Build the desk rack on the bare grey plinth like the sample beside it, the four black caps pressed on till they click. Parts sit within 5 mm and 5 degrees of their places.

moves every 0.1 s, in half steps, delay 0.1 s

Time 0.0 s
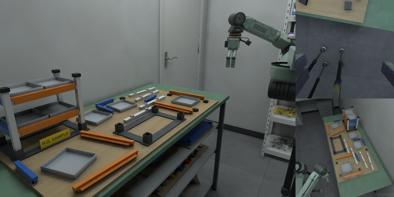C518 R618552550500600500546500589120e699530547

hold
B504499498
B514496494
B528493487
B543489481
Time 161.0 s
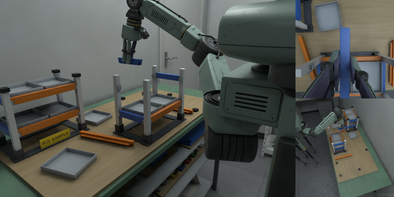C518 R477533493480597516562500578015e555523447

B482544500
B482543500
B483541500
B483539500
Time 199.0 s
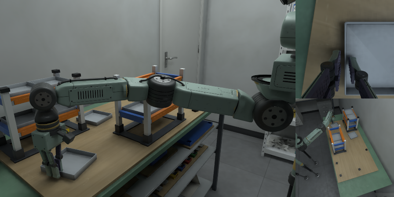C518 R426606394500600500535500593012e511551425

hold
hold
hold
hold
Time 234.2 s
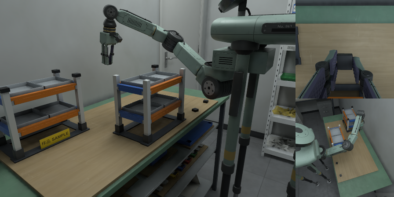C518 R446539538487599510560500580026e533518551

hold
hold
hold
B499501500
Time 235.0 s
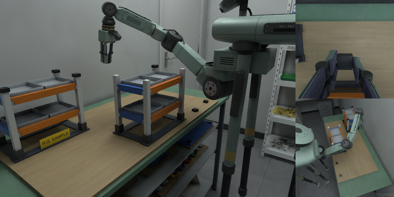C518 R447538533487599510560500580026e534517546

B444516499
B439517499
B439517499
B443516500
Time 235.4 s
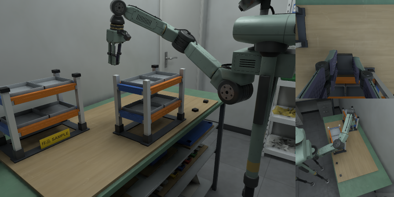C518 R461537515487599510561500580026e548517529

B450514500
B460511500
B474507500
B489503500
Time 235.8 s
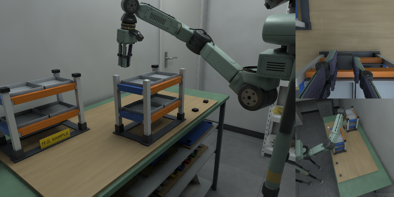C518 R475537498486599510561500580026e562517512

hold
hold
R493492482 B499500500
R488482459
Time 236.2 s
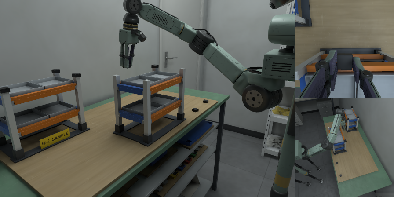C518 R476538496487599510561500579026e563517510

R477480430
R471488418
R468502413498498499500e458494449
R471510416e464498455
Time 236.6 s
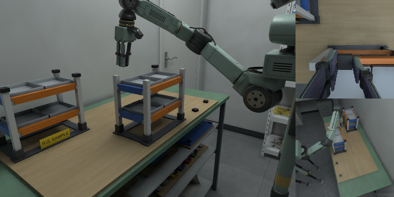C518 R473534484487599510561500580026e557516502

R476514435e472502467
R484516455498500499500
R491512478
hold
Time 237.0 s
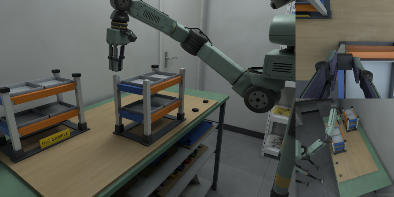C518 R468537470487599509560500580026e551516494

hold
hold
R500502497502500501500
R499506494
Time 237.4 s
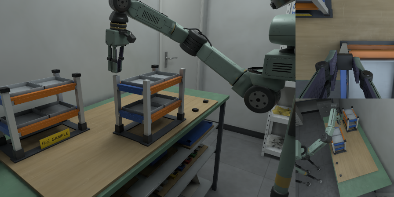C518 R467537469488599509560500580026e550516494

R501510496502500501500
R501514498
R500516500
R500516500
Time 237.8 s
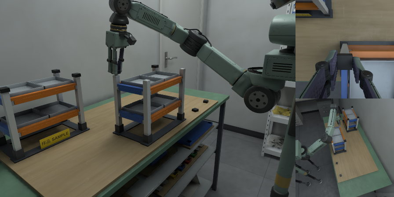C518 R467539468487599510560500580026e551517495

R500518500
R500518503
R500520503
R500520500
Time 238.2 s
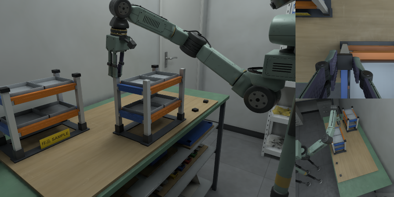C518 R467543468487599510560500580026e551518497

R499520502
hold
R496522502
hold
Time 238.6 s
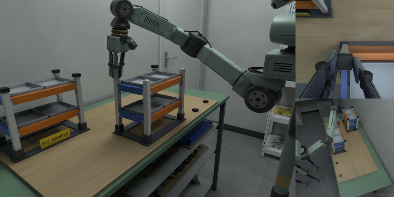C518 R468543468486599510560501580026e551519498

R496520502
R496514502
R496506502
R497498500
R499492502
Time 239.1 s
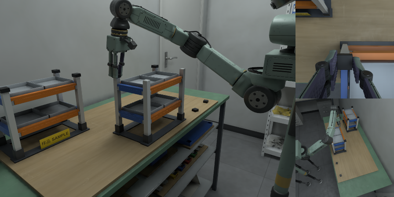C518 R468543468487599510560500580026e551519497

R500490500
hold
hold
hold
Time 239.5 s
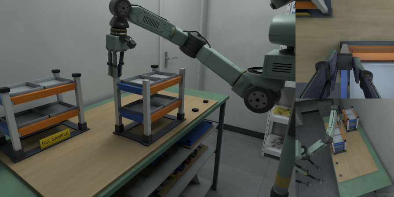C518 R467542468487599510560500580026e551519496

R502502501
R502508501e505496504
hold
R500502500500500500515
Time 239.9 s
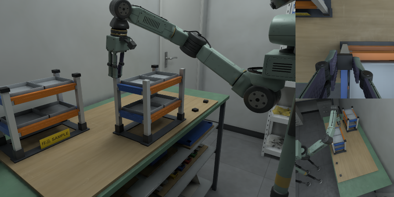C518 R467543468487599509560500580026e551518497

hold
hold
hold
hold
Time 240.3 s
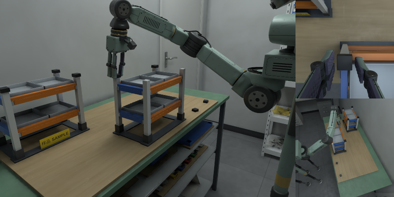C518 R467543468487599509560500580042e551518497

hold
R500496500
R500478500
R503460502
R516456512
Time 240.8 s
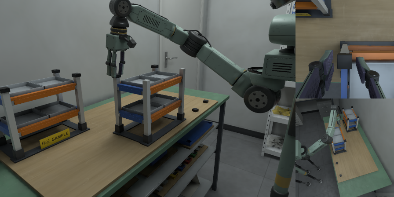C518 R467540468487599509560500580042e551518496

R531460526500498500516
R555472546
R573480563498496499500e568488563
R586490575498496499500e582492574
